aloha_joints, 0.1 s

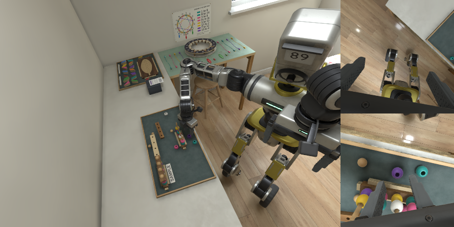R joints 95 85 -107 129 -97 81 46, 311 -333 79, -1 0 -100, 2 100 0, 42. L joints 157 20 -126 77 -31 103 -137, 382 130 467, 0 0 -100, 0 -100 0, 110. Torso joints 383. Base. Camera 719 132 891, -38 -58 -72, -73 66 -15
[2.744, 0.356, -2.201, 1.349, -0.541, 1.792, -2.396, 1.00, 1.665, 1.483, -1.863, 2.250, -1.686, 1.417, 0.799, 0.38, 0.383, 0.000, 0.000, 0.000]

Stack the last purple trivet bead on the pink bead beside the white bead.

[2.744, 0.356, -2.202, 1.349, -0.540, 1.792, -2.396, 1.00, 1.755, 1.467, -2.012, 2.241, -1.719, 1.360, 0.814, 0.38, 0.383, 0.000, 0.000, 0.000]
